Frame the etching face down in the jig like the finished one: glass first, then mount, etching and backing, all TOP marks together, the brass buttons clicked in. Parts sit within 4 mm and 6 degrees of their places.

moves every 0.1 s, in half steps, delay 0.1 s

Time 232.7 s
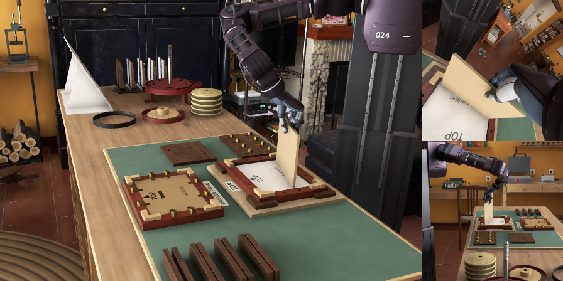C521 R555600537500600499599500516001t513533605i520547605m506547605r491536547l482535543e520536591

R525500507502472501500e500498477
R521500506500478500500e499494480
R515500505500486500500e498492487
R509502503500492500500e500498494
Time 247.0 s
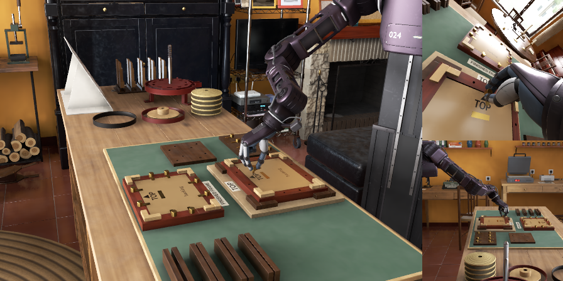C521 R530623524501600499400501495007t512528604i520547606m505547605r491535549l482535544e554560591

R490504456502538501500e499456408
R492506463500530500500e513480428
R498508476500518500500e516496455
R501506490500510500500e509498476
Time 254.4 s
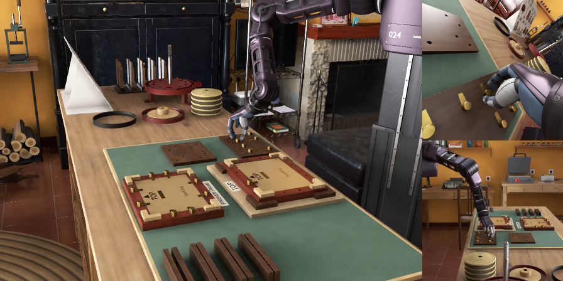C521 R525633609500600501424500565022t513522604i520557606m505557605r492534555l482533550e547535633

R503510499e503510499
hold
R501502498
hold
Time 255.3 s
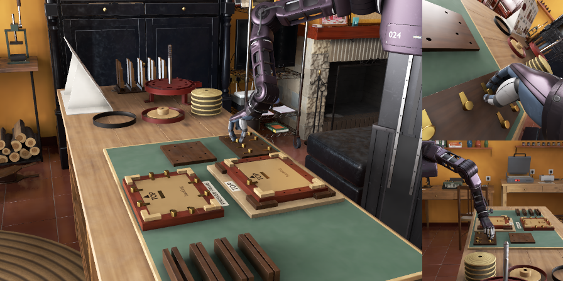C521 R525634609500600500424500565011t513526604i520550605m505551606r492534555l482533550e547536633

Rt500502500i500495500m500494500
Rt500499500i500500499m500494500
Rt500505499i499497499m500498499
Rt501510498i499496499m499498498r500501498l500500498
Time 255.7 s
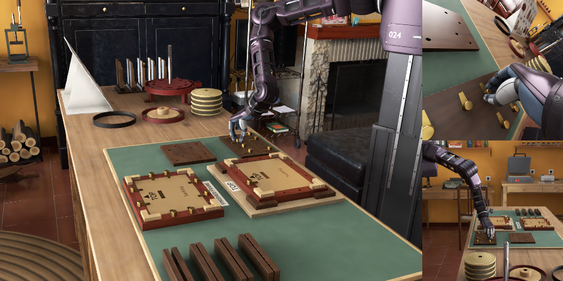C521 R525634610500600501424499565009t513526605i520548605m506546606r492534555l482533550e547536633

Rt501510497r500500497
Rm500497499
Ri499495498m500497498r500500498l500500498
Rt500507498r500500498
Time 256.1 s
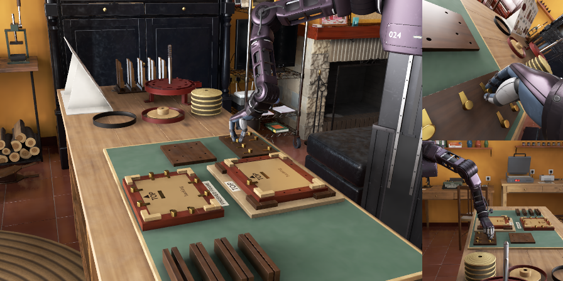C521 R525634609500600500424500565007t513528604i520548606m505547605r492534552l482533547e547536633

Rr500500498l501501498
Rm500497499r500501498l501501498
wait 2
R501496498
R501492498
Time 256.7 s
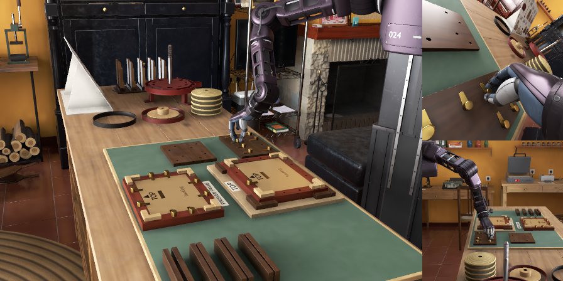C521 R525634609500600500424500565007t513527604i520548606m505547605r492534550l482534545e547536633

R501482498
R503474499500498500500
R503460491500494500500
R504450478500488500500
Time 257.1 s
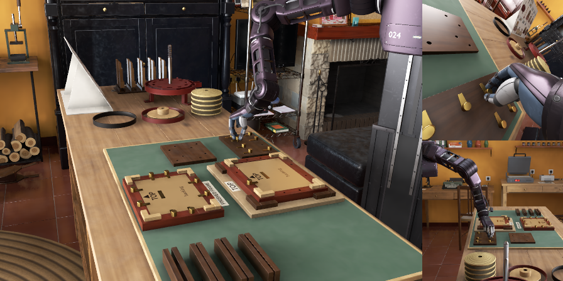C521 R525631609500600500423500564007t512528604i520547606m505547605r492534550l482534545e548533635

R505452451500468500500
R506466425500444500500
R508484414500428500500
R508494414500424500500
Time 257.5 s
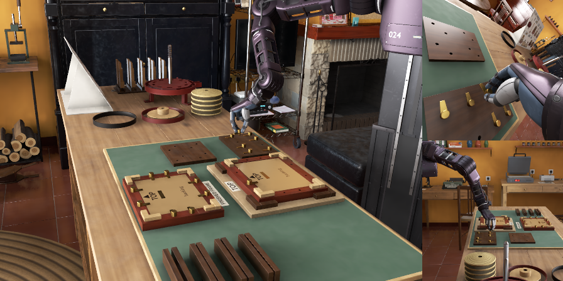C521 R526623598500600500409500541007t512528604i520547606m505547605r492535550l482534545e547531636

R508498418500422500500e493498485
R508498420499420502500e493496485
R508498420497420501500e493494485
R508500420498420499500e493494485
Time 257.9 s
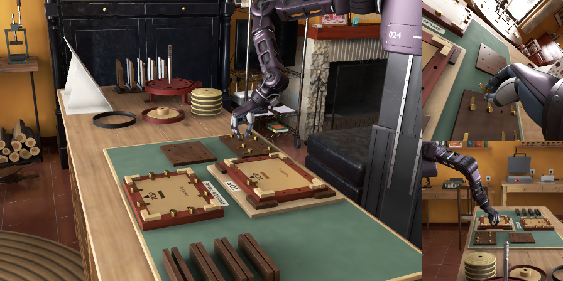C521 R527622580499600500402499481007t512528604i520547606m505547605r492535550l482534545e546531632

R507500422500426500500
R506500425500432500500
R506502430500442500500e494508476
R505504438498452499500e494506476
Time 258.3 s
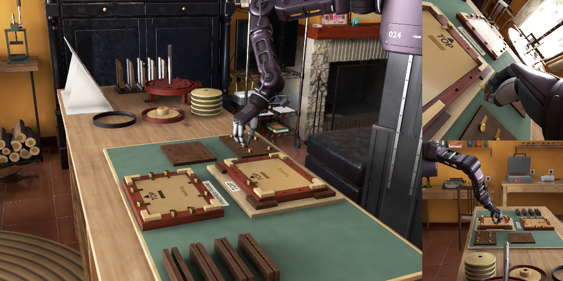C521 R528622567499600500419500441007t512528604i520547606m505547605r492535550l482534545e544531627

R505510455498466499500
R504512470500476500500
R504510482500488500500
R503504492500494500500
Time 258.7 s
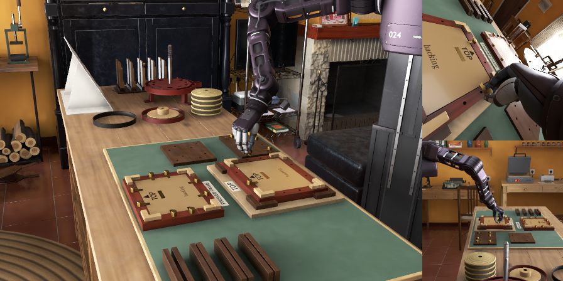C521 R529625559500600500434500425007t512528604i520547606m505547605r492535550l482534545e543532623

R501500496
Rt502508498i499495498m500498499r500501499l500500499
hold
hold
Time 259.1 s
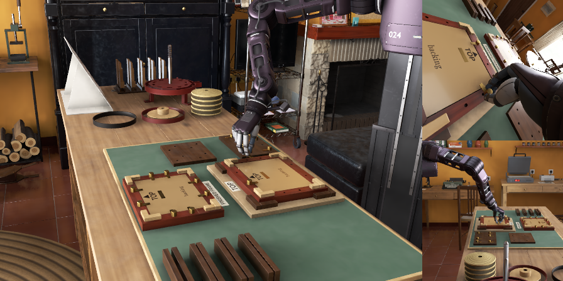C521 R529625558500600500435500424007t513528604i520547605m505547605r492535549l482534545e543532622

R502500501499506502500
R503500499499518502500
R503502499500526500500
R503502497500528500500
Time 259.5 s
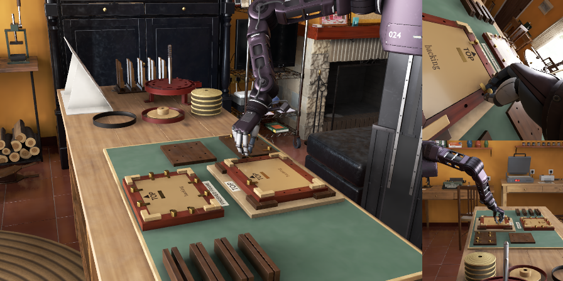C521 R529625558499600500428499431007t513528604i520548605m505547605r492535549l482534544e543534622

R501502498500522500500
R501502496499512502500
R503502499
R503502499
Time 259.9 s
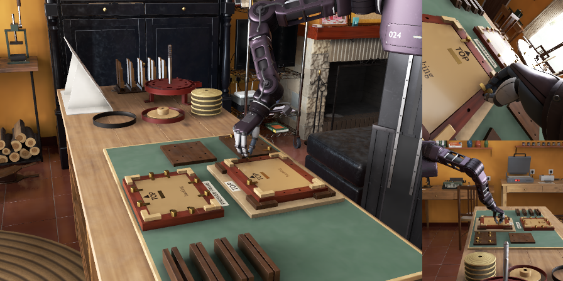C521 R529626557499600499421499438007t513528604i520548605m505547605r492535549l482534544e543535621

R502504501
R503508499
R502510501
R503508499
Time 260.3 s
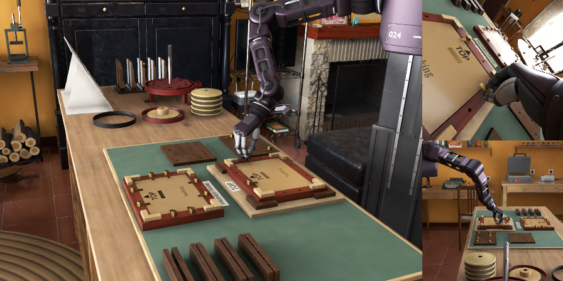C521 R529627557499600499421499438007t513528604i520548605m505547605r492535549l482534544e544536620

R503508499
R501506498
R501504498
hold
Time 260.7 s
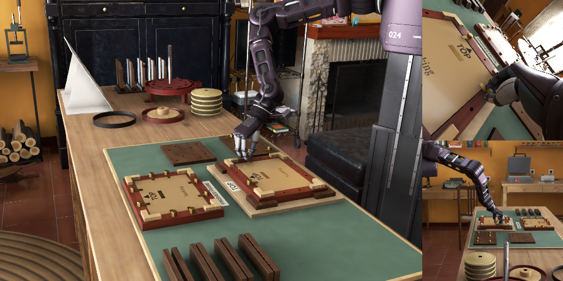C521 R529629558499600499421499438007t513527605i520547605m505547605r492535549l482534544e544537620

hold
hold
R503502499t500506498i499496499
Rt500502500i500499500m500499500
Rt500499500i500501500m500501500
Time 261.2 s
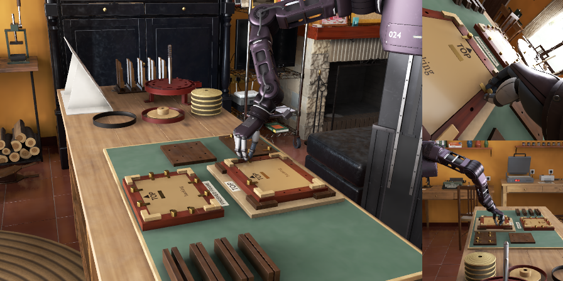C521 R529629558499600499421498438008t513527605i520547605m505547605r492535549l482534544e544537620

Rt500497500i500504500m500504500
Rt501495500i500506500m500506500
Rt500493500i500510500m500510500r500500502l500500502
Rt500496500i500507500m500507500r500500503l500499503
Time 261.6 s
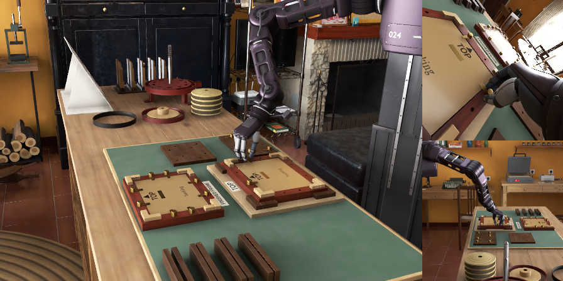C521 R529629557499600499422499438018t513523605i520553605m505553605r492535549l482534544e544537620

Ri500503500r500500503l500499502
Rr500500503l500500501
Rl500500501
R501498498
R501494498r500500501l500500501
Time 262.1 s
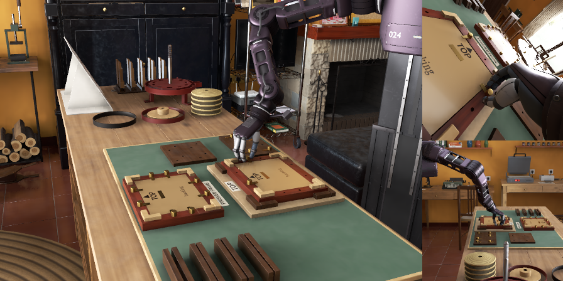C521 R529629557499600499421499438024t513520605i520556605m505557605r492535553l482533547e544537620

R503488499t500501500l500500501
R502480501l500500501
R501474503500498500500r500499501l500500501
R502476513500486500500t500501500r500499502l500500501
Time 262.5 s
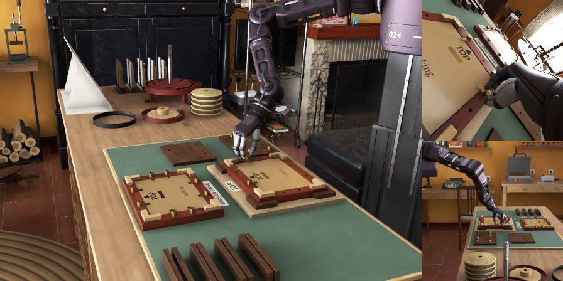C521 R529626557499600499422499438023t513521605i520556605m505557605r492535554l482533548e544535621

R503482529500472500500r500499501e502472535
R503488544500454500500l501499501
R504492554501440498500m500499500
R503496556503430499500
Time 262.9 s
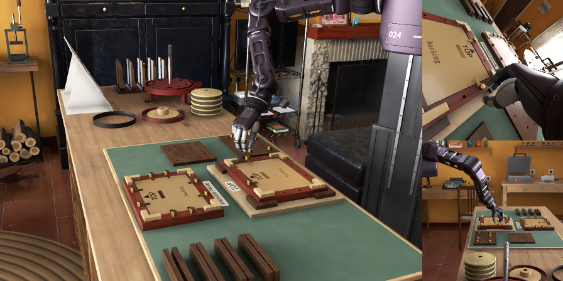C521 R529623567499600499448499415022t513522605i520556605m505557605r492534555l482532550e545530630

R504498554500426500500
R503498552500424500500
R503500552500424500500
R503498550500424500500e502498507
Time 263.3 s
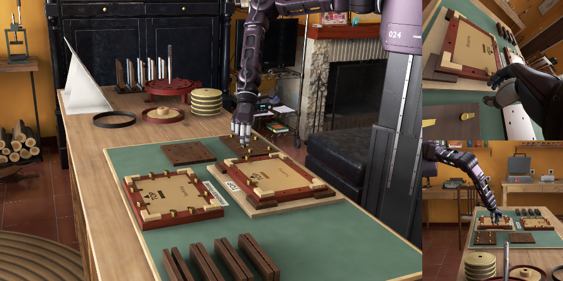C521 R529623576499600499491499400022t513522605i520556605m505556605r492534555l482532550e546526635

R505500551501424498500e507512511
R504502553503424499500e506520506
R504504554503424499500e503520497
R504506553503430499500e495516483
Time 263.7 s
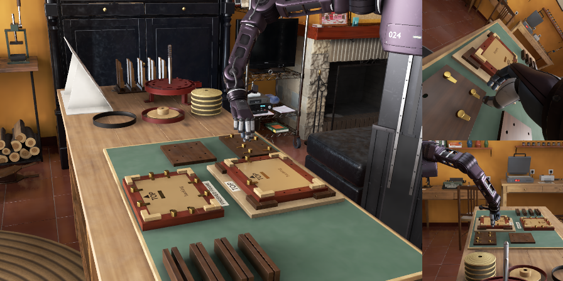C521 R529624587499600499542500409022t513522605i520556605m505556605r492534555l482532550e547528636

R503510550503436499500e495516479
R503518544500448500500e494520476
R504528536500460500500e497528478
R505532523500478500500e497528478
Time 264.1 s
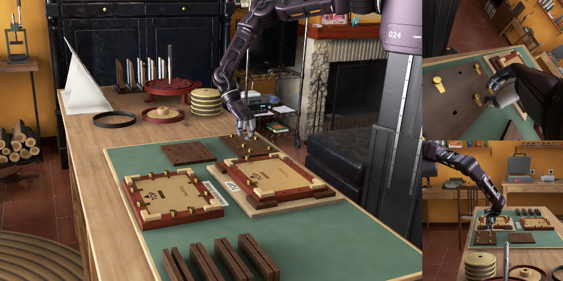C521 R530628597500600499574500433022t513522605i520556605m505556605r492534555l482532550e546532632

R503530510
R502520501
hold
R503502499
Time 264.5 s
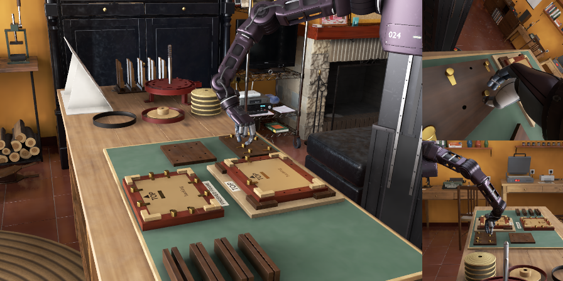C521 R530632597500600500575500434022t513522605i520556605m505556605r492534555l482532550e546536629

hold
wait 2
R503500499502512501500
R503502499503524499500
R503506499501522498500
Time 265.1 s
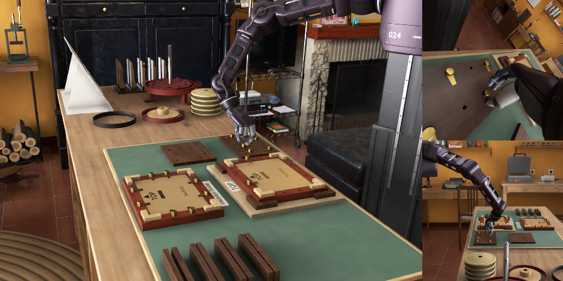C521 R530632597500600500572501430022t513522605i520556605m505556605r492534555l482532550e546535630

R503508499
R503510499
R501510498
R501506498
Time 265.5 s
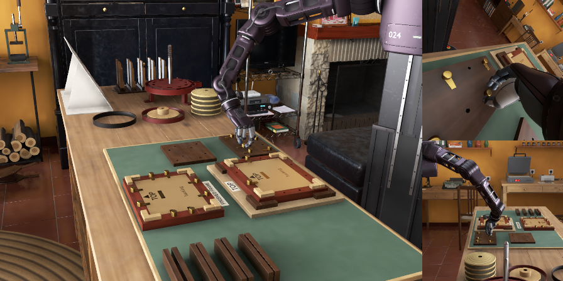C521 R530634597500600500567500425022t513522605i520556605m505556605r492534555l482532550e547537630

R503502499
hold
Rt500505500i500495500m500495500
hold
Rt500506500i500494500m500495500
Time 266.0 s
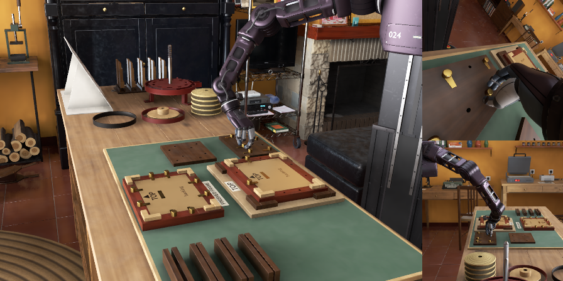C521 R530634597500600500567500425019t512523605i520554606m505554605r492534555l482532550e547537630

Rt500507500i500494500m500495500
R503502497t500507499i500494500m500495500
Rt500509499i500494500m500495500
Rt500509499i500497500m500500499
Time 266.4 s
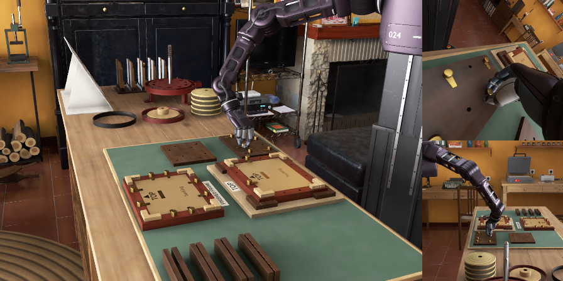C521 R530634598500600500567500425010t512526605i520548606m505548606r492534555l482532550e547537630

Rt500506499m500499499
R503502499500500500500t501509497i499496498m500496498
Rt501510497i498494498m499495499r500500497l500500498
Rt501510497
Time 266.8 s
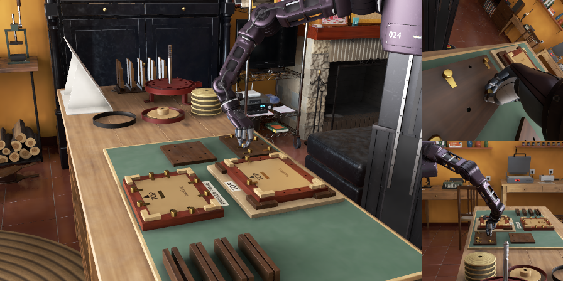C521 R530634598500600500567500425007t512527605i521546606m506548605r492534555l482532550e547537630

hold
Ri499495498r500500498l501500498
hold
Rr500500498l500501498
hold
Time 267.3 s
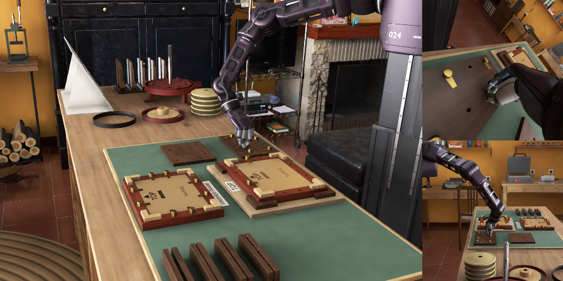C521 R530634598500600500567500425006t512528605i521546606m505547606r492534551l482533546e547537630

hold
R503498497r499501499l500501499
R503492497
R503484499
R501474498
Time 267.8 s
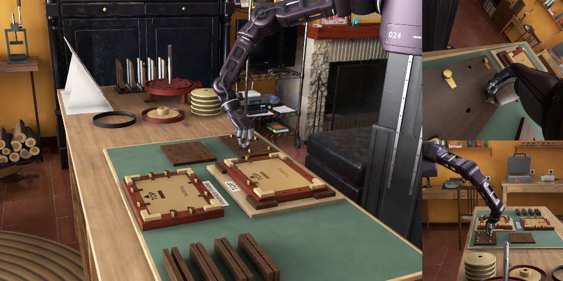C521 R530634597500600500567500425006t512528605i521546606m505547606r491535550l482534545e547536631

R501460492500506500500
R500450483500514500500
R498454465500536500500
R494466447500558500500
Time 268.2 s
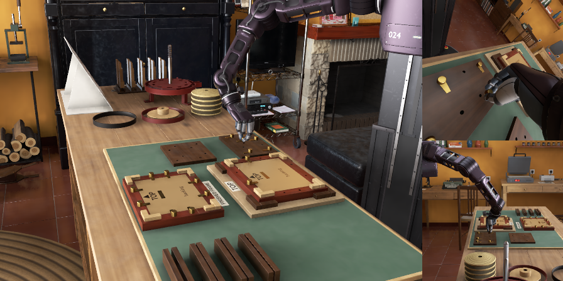C521 R529626595500600500562500421006t512528605i521546606m505547606r491535550l482534545e547530636

R493480436500572500500
R493490436500578500500
R493496438500582500500
R493498442500582500500
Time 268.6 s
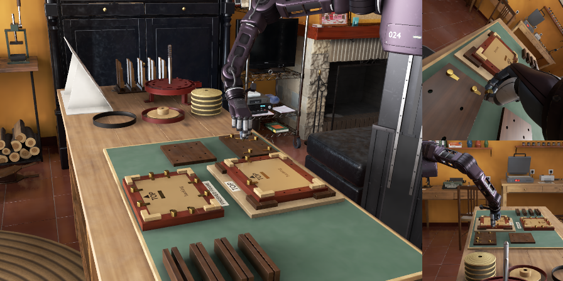C521 R528623583500600501517501401006t512528605i521546606m505547606r491535550l482534545e547527638

R494498445500582500500
R494496445499580502500
R492496446499580502500e483496458
R491498448499582502500e492518469
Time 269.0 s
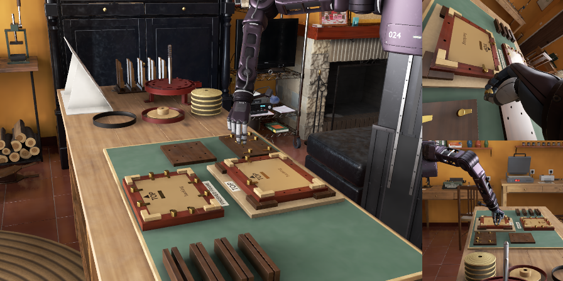C521 R526622572501600500462500408006t512528605i521546606m505547606r491535550l482534545e544524630

R493500453502582501500e498538476
R493498453502580501500e498544470
R496500452502580501500
R494500451500580500500
